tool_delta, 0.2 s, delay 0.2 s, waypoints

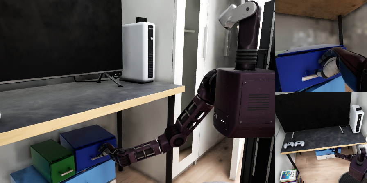R -212 552 994, -82 52 25, 2 -40 92, 19, tips 15 24 104, 17 56 106, 3 56 105, -10 57 103, -22 59 92. Camera 933, 0 21 98, 100 0 0

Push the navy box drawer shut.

R497501504501499499511t490491500i500500500m500504501r500499500l498499500
